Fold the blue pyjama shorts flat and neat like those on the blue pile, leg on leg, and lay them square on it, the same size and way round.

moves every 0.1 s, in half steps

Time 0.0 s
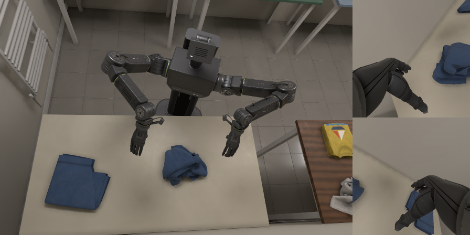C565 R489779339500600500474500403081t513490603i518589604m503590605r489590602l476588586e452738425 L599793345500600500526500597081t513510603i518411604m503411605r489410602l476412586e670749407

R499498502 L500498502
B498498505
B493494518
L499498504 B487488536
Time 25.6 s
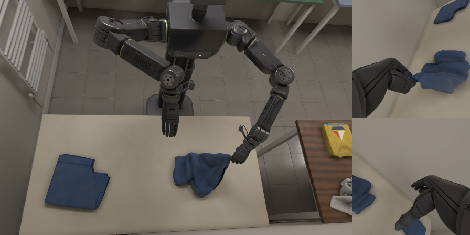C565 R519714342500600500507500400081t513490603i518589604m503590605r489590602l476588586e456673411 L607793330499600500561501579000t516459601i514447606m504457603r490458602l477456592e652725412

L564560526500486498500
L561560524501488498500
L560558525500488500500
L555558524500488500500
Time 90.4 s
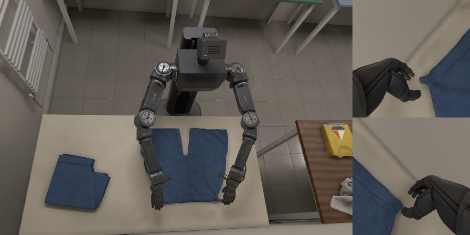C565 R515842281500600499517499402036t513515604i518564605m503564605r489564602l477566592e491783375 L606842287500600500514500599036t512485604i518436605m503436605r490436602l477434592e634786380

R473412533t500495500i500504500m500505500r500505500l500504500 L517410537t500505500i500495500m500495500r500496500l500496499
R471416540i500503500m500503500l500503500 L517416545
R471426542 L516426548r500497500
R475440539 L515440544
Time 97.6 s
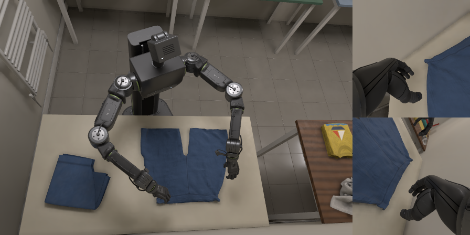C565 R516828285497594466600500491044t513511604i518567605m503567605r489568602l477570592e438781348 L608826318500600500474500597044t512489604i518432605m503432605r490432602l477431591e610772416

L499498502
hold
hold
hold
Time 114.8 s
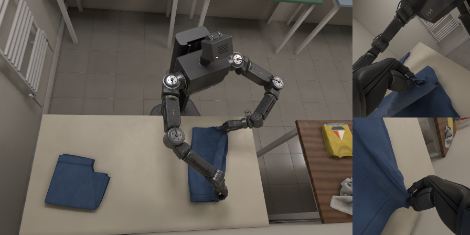C565 R596844289474587458596528499000t514540602i522549605m504548605r490544603l477545592e528784351 L613833387460591496591541510000t509457601i518454606m500451607r489458603l477459591e689801451

R509520502497498513500 L533564500498500517500
R506520501497498513500 L529560499498500517500
R506520501498498511500 L525558500497500515500
R504518501498498509500 L520552499499500513500
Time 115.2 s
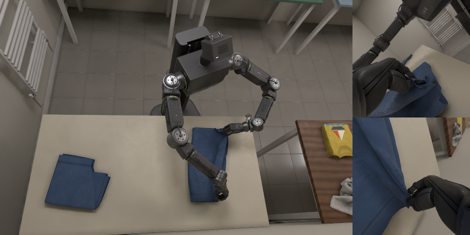C565 R598848289469584457594535500000t514540602i522549605m504548605r490544603l477545592e533786352 L618843386451587495586549509000t509457601i518454606m500451607r489458603l477459591e688809455

R504516501498498509500 L515544501498500511500e491524504
L508530500
hold
hold
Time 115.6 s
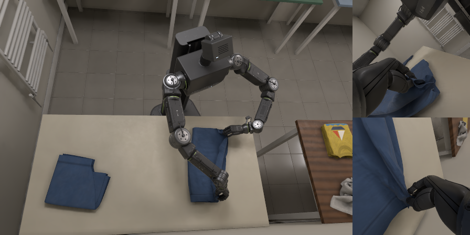C565 R598849289466583456593538500000t514540602i522549605m504548605r490544603l477545592e536787352 L619848386447585494584553509000t509457601i518454606m500451607r489458603l477459591e687812456

hold
hold
hold
hold
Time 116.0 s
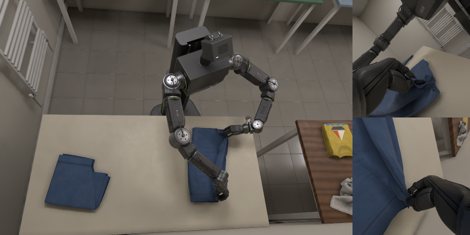C565 R598849289466583456593538500000t514540602i522549605m504548605r490544603l477545592e536787352 L619848386448585494585553509000t509457601i518454606m500451607r489458603l477459591e687812456

R496500501 L496498501
hold
hold
hold
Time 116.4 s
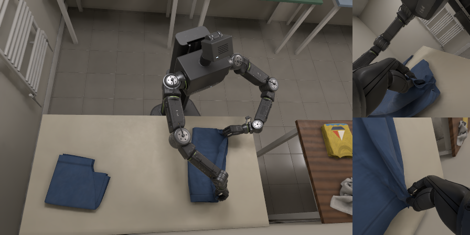C565 R598849288466583456593538500000t514540602i522549605m504548605r490544603l477545592e536787352 L619848386448585494585553509000t509457601i518454606m500451607r489458603l477459591e687812456

hold
R499502502500500502500 L498504500500500502500
R500506502 L498510500499500504500
R500510502501500504500 L498518500499500506500
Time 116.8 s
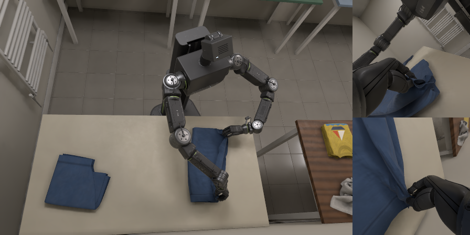C565 R598850288466583456592538500000t514540602i522549605m504548605r490544603l477545592e536787352 L619849386446584494584554509000t509457601i518454606m500451607r489458603l477459591e686812456

R500512502499500506500 L500522500499500506500
R500514502500500508500 L500524500499500506500
R501512504 L500520498499500506500
R500508502 L498514500
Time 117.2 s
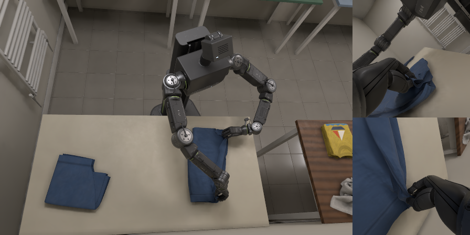C565 R598852288463582456591542500000t514540602i522549605m504548605r490544603l477545592e539788353 L619852386444582494582557509000t509457601i518454606m500451607r489458603l477459591e685815456

hold
hold
hold
hold
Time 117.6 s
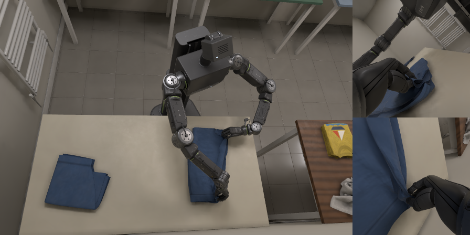C565 R598853288462582456591542500000t514540602i522549605m504548605r490544603l477545592e540789353 L619853386443582494581557509000t509457601i518454606m500451607r489458603l477459591e685816456

hold
Rt503523486m500491496 Lt508478487m504514493
Rt502515492i495487495m500494497r500502500l500502500 Lt507486493i498513494m504511495r500499499l499497501
Rt500500499i496495498m499500499r500506500l500505500 Lt505503501i499503498m503503497r500494499l499493501
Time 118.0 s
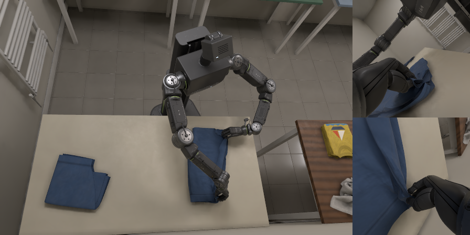C565 R598853288462582456591542500000t513540602i521550605m504548605r490545602l477546592e540789353 L619853386443582494581557509000t509457601i518454606m501450608r489457603l476458592e685816456

Rt499488503i497501500m500504501r500508500l500508500 Lt504515504i499495500m502498498r500492500l500491500
Rt499486503i498502500r500507500 Lt504518504i500494500r501493499l500488500
Rt500485503i498503500m500504501l500505500 Lt506520504i499493500m502499497r501493499l501493500
Rt500492501m500502500 Lt503511501r500496499l501495500
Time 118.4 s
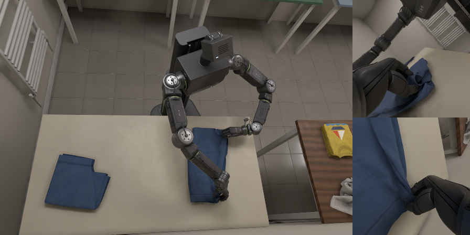C565 R598853288462582456591542500014t512526605i518552605m504552606r490552602l477554592e540789353 L619853386443582494581557509014t513475605i517448605m503448605r490448602l477446592e685816456

Rt500498500 Lt500502500i500496500
Rt500499500i500502500m500502500r500503500l500503500 Lt499501500i500495500m501497500r500497500l500497500
Rt500495500i500506500m500506500r500507500l500507500 Lt499504500i500491499m500493500r500493500l500493500
Rt500495500 Li500491499m500492500
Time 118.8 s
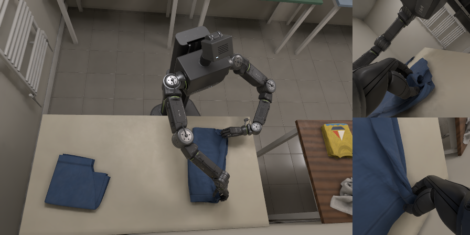C565 R598853288462582456591542500021t512522605i517556605m503556605r490557602l477558592e540789353 L619853386443582494581557509023t513478605i518441605m504443605r489443602l477442592e685816456

hold
Lt500501500i500498500
Li500503501m500501501
Lt500492499i500501501m500500501r500501500l500501500
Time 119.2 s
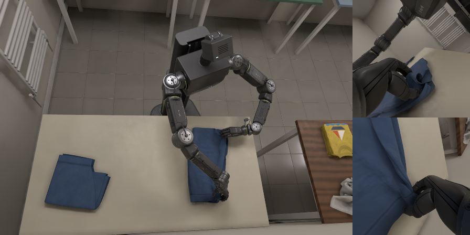C565 R598853288462582456591542500026t512520604i517559605m503559605r490559602l477561592e540789353 L619853386443582494581557509029t513480605i518438605m504439605r489440602l477439592e685816456

Lt501483496i500505500m500503500
Lt502476492i500509498m500505498r500502500l500502500
Lt502485495i500507498r500502500l500502500
Lt500497499i500503499m500503499r500503500l500503500
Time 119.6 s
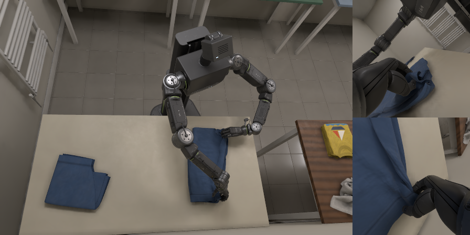C565 R598853288462582456591542500026t512520604i517559605m503559605r490559602l477561592e540789353 L619853386443582494581557509004t514460599i518445604m504443604r489442602l477441592e685816456

Lt499505503i500499501m500501501r500503500l500503500
Lt499507503i500498501m500500501
Lt499507503i500497501
Lr500502500l500502500
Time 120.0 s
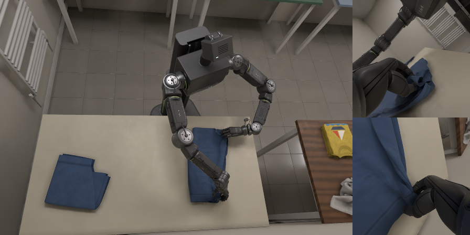C565 R598853288462582456591542500026t512520604i517559605m503559605r490559602l477561592e540789353 L619853386443582494581557509012t513467603i518443605m504443605r489445602l477443592e685816456

hold
Lt500503501
Li500499500
R505492503 L504496501t500503501
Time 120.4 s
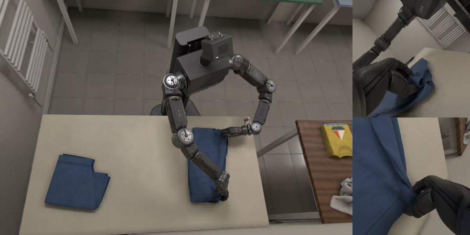C565 R598853288462582456591542500026t512520604i517559605m503559605r490559602l477561592e540789353 L619853386443582494581557509016t513470604i518441605m504443605r489447602l477445592e685816456

R515484503 L517492502
R524472505 L532484505t500508501i500501501m500499501r500495500l500495500
R526462506 L542478504t500509500i500500501m500498500r500494500l500494500
R521454509501502496500 L546470503499498496500
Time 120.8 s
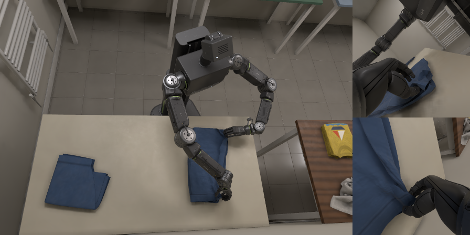C565 R602848289462582456591542500026t512520604i517559605m503559605r490559602l477561592e543787354 L624851386443582494581557509024t513478604i518441606m504442605r489442602l477440592e686815458

R512446514503504487500e483472496 L546462501500494492500t500504500
R504442516505506478500e461468491 L541454498501490487500
R496438519506506474500 L538448497502486483500
R495440520506504474500 L534444496504486483500e522450513
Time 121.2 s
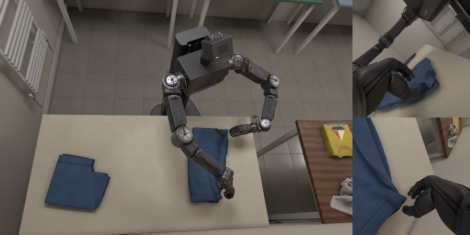C565 R604841291469586459594533499026t512520604i517559605m503559605r490559602l477561592e538782352 L630845386448585492584553513027t512480605i518441606m504441605r489441602l477439592e689809461

R493442520506504476500 L530442497504486483500
R492446518505504478500 L524444496503488485500
R492454516504504481500 L518448498501490487500
R493464512503504485500 L512460499502492491500
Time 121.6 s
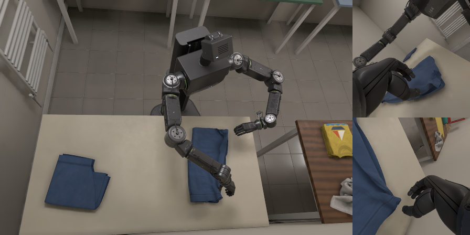C565 R603832294480590462598521497026t512520604i517559605m503559605r490559602l477561592e529779351 L635836385457590490587544520027t512480605i518441606m504441605r489441602l477439592e692802463

L506476501
R495492505
R497498503502500500500
L498498500
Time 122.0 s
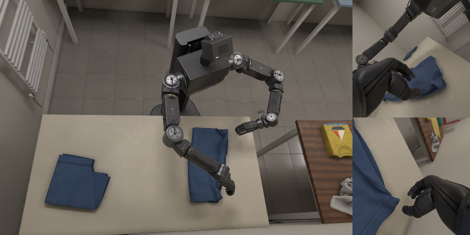C565 R603829294483591463598517496026t512520604i517559605m503559605r490559602l477561592e526778351 L637833385459591490588542522027t512480605i518441606m504441605r489441602l477439592e692800463

hold
hold
R493500514501500496500t500503500i500497500m500497500r500496500l500497500 L485498496501500494500t500496500i500505500m500502501r500502500l500503500
R488502526504500491500t500505500i500495500m500495500r500494500l500495500 L472500486502502489500t500494500i500507500m500504501r500504500l500505500
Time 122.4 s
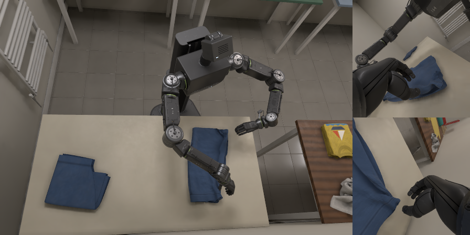C565 R603830295484592463599516497024t512521604i517558605m503558605r490558603l477560592e526778351 L636833384460591490588541522024t512479605i518443606m504442605r489441602l477440592e692800463

R482506537507502486500t500505500m500495500 L456500478502502483500i500507499
R477508541508502484500t500505500i500495500m500495500r500494500l500495500 L448500473504502481500t500495500i500507500m500506500r500504500l500505500
R474512545510502481500t500504500i500495500m500495500r500494500l500494500e443508504 L441502471505502478500t500495500i500506500m500506500r500504500l500505500
R473514550512502481500t500504500i500495500m500495500r500494500l500494500 L439506470505502476500i500505500m500506500r500504500l500506500
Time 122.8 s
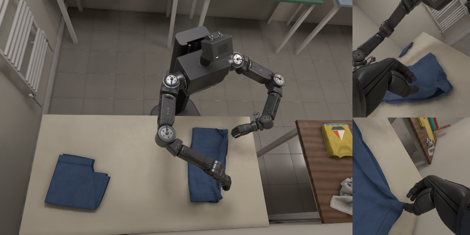C565 R599831302492594468600507496012t513527604i517551605m503551606r490550603l476553592e517779351 L628834379470595493593531522010t513473605i518451606m504449606r489446602l477447592e691799455

R474518554513502478500t500504500i500495500m500494500l500495500 L439510468504504474500t500495500m500506500r500504500l500505500
R476522555515502476500t500504500i500496500 L439512468506504472500t500497499i500503499m500502499r500506500
R479526557514502474500t500503499i500498499m500499499 L439516470505504470500t501487495i499507497m500504498l500502500e467474415
R480528554514502474500t501513495i500493497m500496498 L441518469507502468500t500497499i500501499m500502499
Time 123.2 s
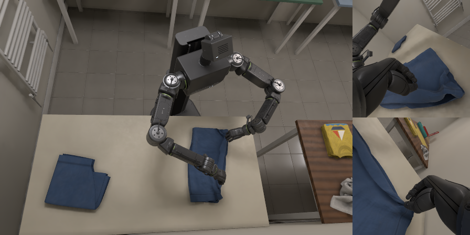C565 R596835311505597475600494495003t513531604i517547605m503547605r490547603l476549592e506782353 L618836374486599497597515520000t513465603i517456604m504453605r489452602l477451592e686797442

R484532553514502474500t500502499i500498499m500499499 L446520472505502468500t501491497i500504498m500504499
R488532550514502474500t501509497i500495499m500497499 L453522474505504468500t501492497i500504498
R491534547512502474500t501509497i500494498m500498499 L457526477505504470500t501494498i500504499
R494536545511500477500t502517492i500490496m500495498 L462530478504504472500t500502501i500500501m500499501
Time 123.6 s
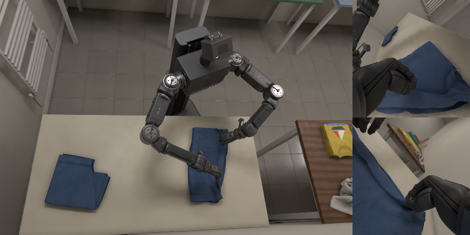C565 R594841319518597482598480493000t513537602i518544604m503544604r490547603l476549592e498788356 L611841369503600501598496518000t513463602i518456604m504456604r489453602l477451592e680793430

R495538540509500477500t503517492i499490495 L467534481504504474500
R496540536507500480500t502507497i499494498m500499500 L470538485503504477500t500504502i500498501m500498501
R497538532508500482500t500492503i500503501m500504502 L476538487503502477500
R501536529506500482500 L479538491503502479500
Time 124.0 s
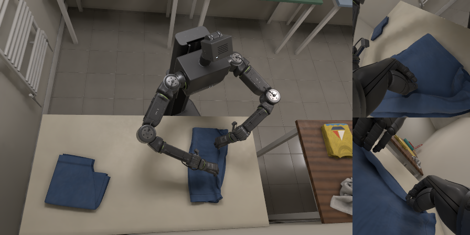C565 R594846324529595486595470492000t512538602i517545605m503544604r490547603l476549592e493793359 L607846367516599503597484517000t512467604i518454606m504454605r489453602l477451592e673792421

R502534524506500484500 L484534494502502481500
R503530522505500486500 L488530495501502485500
Re497514505 L493520498500502490500
R502508510i499499500
